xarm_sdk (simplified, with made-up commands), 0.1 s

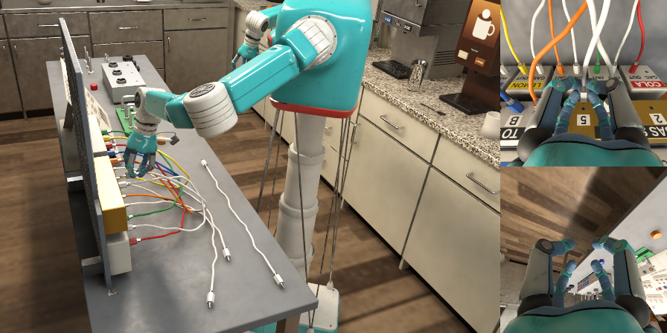R 305 -331 244, 22 -10 -97, 92 35 17, 38, tips 0 -25 123, 26 0 123, 0 26 123, -26 0 123. L 444 389 182, 18 15 -97, -97 18 -16, 13, tips 0 12 122, 11 0 122, 0 -15 123, -16 0 123. Base. Camera -42 1386 881, 14 -84 -52, -98 -21 6
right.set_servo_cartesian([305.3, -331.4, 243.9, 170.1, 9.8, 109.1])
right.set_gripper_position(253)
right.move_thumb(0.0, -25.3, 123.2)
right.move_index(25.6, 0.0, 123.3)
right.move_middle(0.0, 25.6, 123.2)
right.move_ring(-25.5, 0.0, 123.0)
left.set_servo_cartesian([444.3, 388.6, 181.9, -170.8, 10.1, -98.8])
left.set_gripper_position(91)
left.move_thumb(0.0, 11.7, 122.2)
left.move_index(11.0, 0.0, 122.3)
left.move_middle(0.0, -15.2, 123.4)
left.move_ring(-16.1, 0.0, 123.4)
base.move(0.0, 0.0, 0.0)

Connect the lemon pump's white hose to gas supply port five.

right.set_gripper_position(252)
right.move_thumb(0.0, -25.8, 123.3)
right.move_index(25.8, 0.0, 123.4)
right.move_middle(0.0, 26.0, 123.6)
right.move_ring(-25.4, 0.0, 123.1)
left.set_servo_cartesian([452.7, 395.2, 184.6, -171.2, 9.4, -98.8])
left.set_gripper_position(0)
left.move_thumb(0.0, -5.8, 110.8)
left.move_index(-15.2, 0.0, 104.1)
left.move_middle(0.0, 13.8, 104.3)
left.move_ring(13.0, 0.0, 104.4)
base.move(-0.3, 0.0, 0.0)
